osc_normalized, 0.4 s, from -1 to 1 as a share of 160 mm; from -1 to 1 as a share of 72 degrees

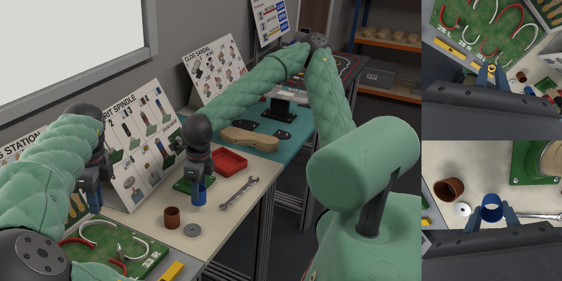R 505 -270 921, -1 0 -100, 0 -100 0, 44. L 631 46 1076, 0 0 -100, 24 -97 0, 16. Camera 144 668 1681, 28 -82 -50, -94 -33 1

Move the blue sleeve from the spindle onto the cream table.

[0.000, -0.001, -0.183, 0.000, 0.000, 0.000, 0.34, -0.001, 0.002, 0.000, 0.000, 0.000, 0.000, 0.83]
